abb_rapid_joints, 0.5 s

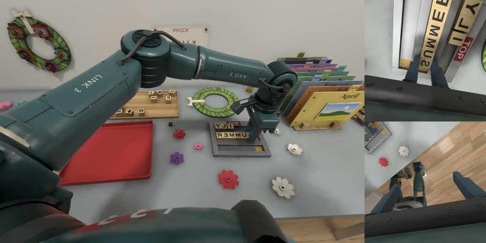R joints -6 131 38 112 -41 96 -139, 318 -269 1134, 0 0 -100, 0 -100 0, 110. L joints 94 -2 -106 65 -80 77 -4, 501 -57 831, 0 0 -100, 94 35 0, 23. Torso joints 310. Base. Head 21 46. Camera 105 29 1239, 65 25 -71, 36 -93 0
T_ROB_R: MoveAbsJ [-5.6,131.2,37.6,112.1,-41.0,96.1,-138.8], vmax, fine, tool0;
T_ROB_R: g_MoveTo 110.0;
T_ROB_L: MoveAbsJ [93.9,-1.7,-105.8,65.1,-79.8,77.4,-4.2], vmax, fine, tool0;
T_ROB_L: g_MoveTo 23.0;
Set_torso [309.9];
Set_base [0.0,0.0,0.0];
Set_head [21.1,45.6];

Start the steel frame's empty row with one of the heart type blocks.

T_ROB_L: MoveAbsJ [94.4,-1.4,-105.5,65.5,-79.6,77.7,-4.1], vmax, fine, tool0;
T_ROB_L: g_MoveTo 38.0;
Set_base [-0.1,0.1,0.0];
Set_head [20.9,45.6];
